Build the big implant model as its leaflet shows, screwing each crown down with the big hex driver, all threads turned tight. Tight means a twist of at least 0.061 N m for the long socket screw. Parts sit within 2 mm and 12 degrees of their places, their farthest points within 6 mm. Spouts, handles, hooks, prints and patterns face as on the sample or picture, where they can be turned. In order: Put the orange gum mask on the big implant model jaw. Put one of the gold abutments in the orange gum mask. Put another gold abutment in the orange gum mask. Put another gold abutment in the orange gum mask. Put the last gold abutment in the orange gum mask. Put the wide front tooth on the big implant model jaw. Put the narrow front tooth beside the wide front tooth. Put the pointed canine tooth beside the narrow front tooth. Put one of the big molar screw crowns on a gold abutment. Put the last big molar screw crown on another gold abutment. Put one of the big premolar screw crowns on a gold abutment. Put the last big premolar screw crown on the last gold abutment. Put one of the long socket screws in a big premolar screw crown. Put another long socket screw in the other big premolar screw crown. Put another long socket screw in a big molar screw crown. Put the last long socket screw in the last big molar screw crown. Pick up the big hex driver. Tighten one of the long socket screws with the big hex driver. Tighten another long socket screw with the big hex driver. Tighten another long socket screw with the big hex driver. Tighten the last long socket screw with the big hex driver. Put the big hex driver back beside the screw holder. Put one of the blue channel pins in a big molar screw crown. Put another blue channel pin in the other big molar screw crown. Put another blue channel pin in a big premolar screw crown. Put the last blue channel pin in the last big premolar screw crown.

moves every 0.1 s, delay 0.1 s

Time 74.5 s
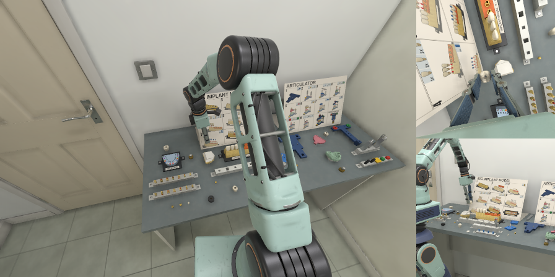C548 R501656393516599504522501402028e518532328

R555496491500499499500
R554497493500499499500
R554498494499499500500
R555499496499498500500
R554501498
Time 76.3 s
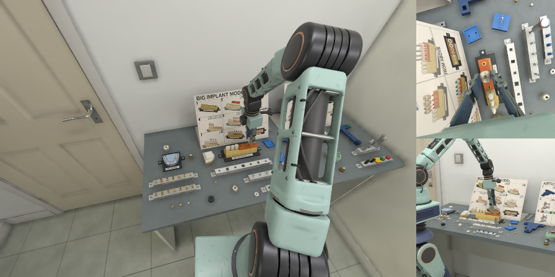C548 R552656392516599504526500404028e544529324

R500500500
hold
hold
R500503500
R500506500
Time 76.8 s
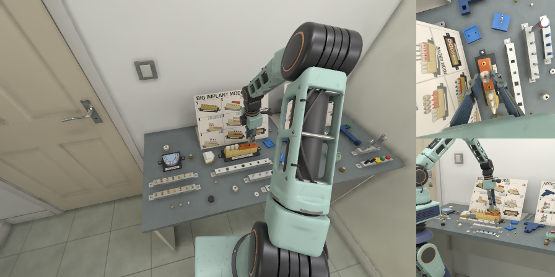C548 R552656392516599504526500404028e544529324

R500509500
R500509500
R500509500
R500509500
R500509500
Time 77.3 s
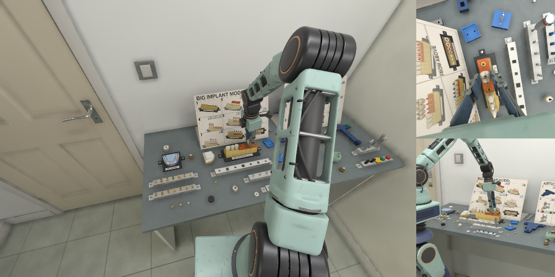C548 R552661392516599504526500404028e544532327

R500508500
R500508500
R500508500
hold
hold
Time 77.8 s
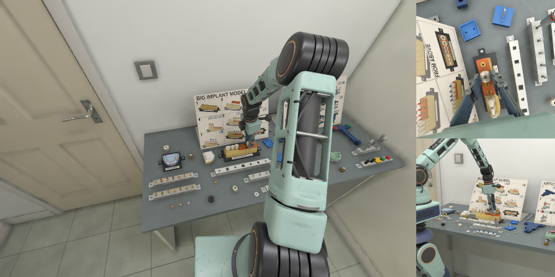C548 R552665393516599505526500404028e544534328

R500502500
R500500500500500500510
hold
hold
hold
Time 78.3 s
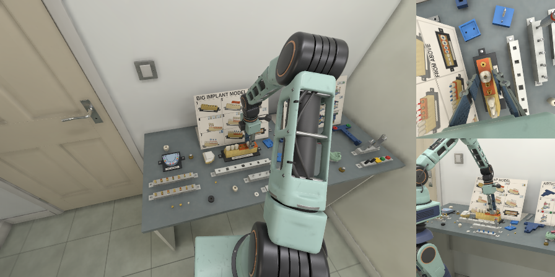C548 R552665392516599504526500404038e544533328

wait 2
R500497500
R500494500
R500490500
R498486500
R490482500
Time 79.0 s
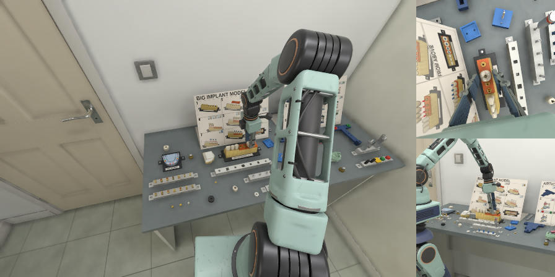C548 R552661392516599505526500404038e544531326

R479481500500500501500
R464485501500501502500
R452490501499501502500
R445495502499500502500
R444499502499500502500
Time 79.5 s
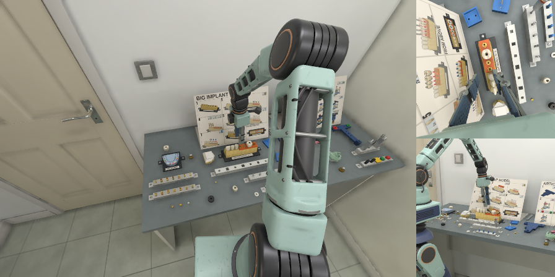C548 R531654393513599504526500403038e535528325

R446503502499500503500
R445504502499500503500
R444505502499500503500
R444506501
R445507501500501502500
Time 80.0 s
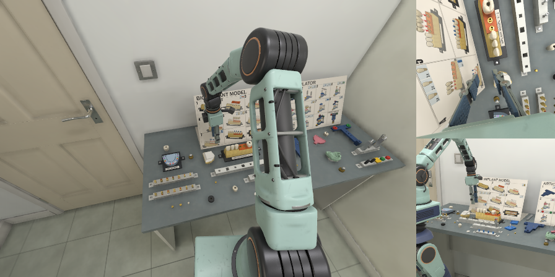C548 R501656394509600502526500403038e523533329

R445508501500501503500
R446508502499500503500
R446509502499500503500
R446510502500500503500
R446511501500500503500
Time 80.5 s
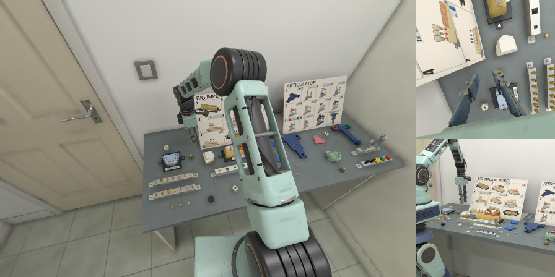C548 R471660395505600501525499403038e509543334

R446512502500500503500
R446513501
R449515501500500502500
R454515501500500503500
R466515502
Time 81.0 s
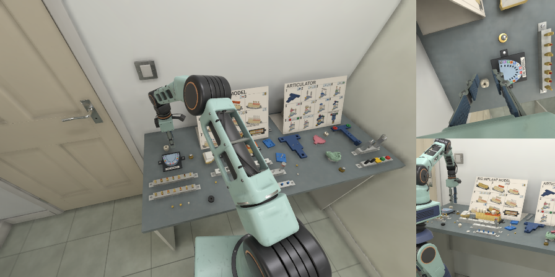C548 R444668396501600500525499403038e494559336

R479512501
R490507500
hold
hold
R501500501
